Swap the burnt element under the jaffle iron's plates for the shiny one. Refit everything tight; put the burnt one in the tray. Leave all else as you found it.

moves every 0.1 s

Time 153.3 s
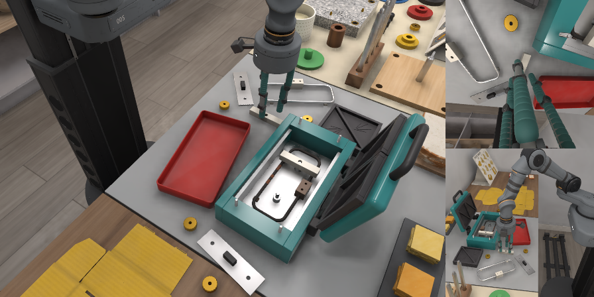C550 R527650412500600500540500408043e496529414

R502455497
R503455490
R507466478
R513484462
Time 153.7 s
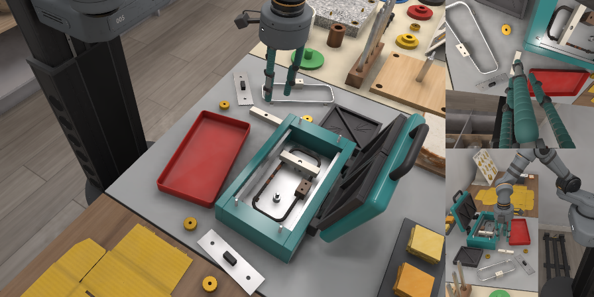C550 R529634406501600500540500408043e488518411

R517497451500499501497
R517502449
R517501450
R517500450
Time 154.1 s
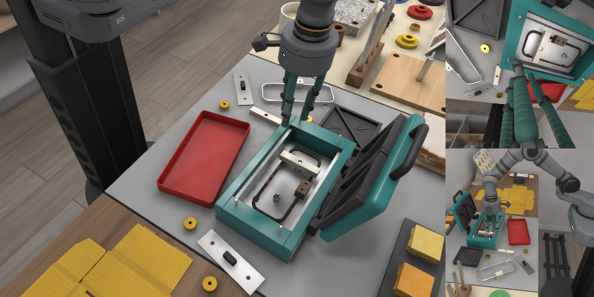C550 R536634384499600501541501409040e492523400

R516505453
R514514458
R510521472
R505526488e506522491
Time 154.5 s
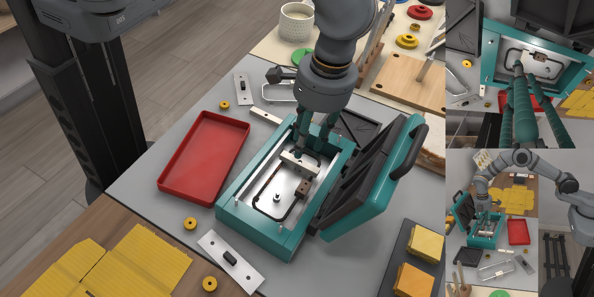C550 R541640368499600501541501409040e497533390

R501522498
hold
R500502501
R501500501500500499500
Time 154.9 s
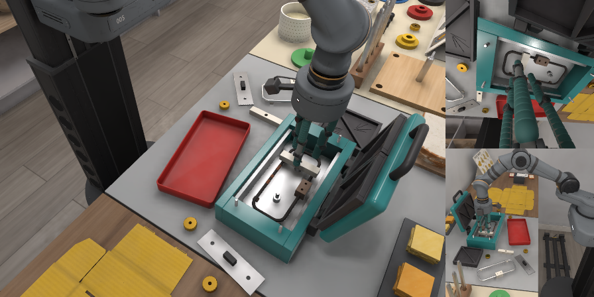C550 R541645368499600500541500409040e498537389

hold
hold
R500507500
R500514500
